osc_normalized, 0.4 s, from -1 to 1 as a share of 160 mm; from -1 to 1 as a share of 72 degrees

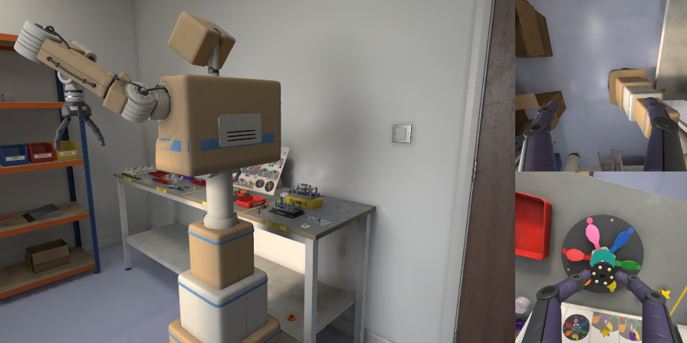R 464 -465 107, -1 0 -100, 98 18 -1, 34, tips 0 -23 146, 0 28 146. L 335 351 381, 0 0 -100, 0 -100 0, 126, tips 0 75 146, 0 -74 147. Base. Camera -924 748 501, 69 -70 -19, -72 -70 -1

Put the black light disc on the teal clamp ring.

[0.008, 0.004, -0.007, 0.000, 0.000, 0.000, 0.69, 0.000, 0.000, 0.000, 0.000, 0.000, 0.000, -0.004, 0.001, 0.001, 0.000, 0.000, 0.000, -1.00, 0.000, 0.000, 0.000, 0.000, 0.000, 0.000, 0.000, 0.000, 0.000]
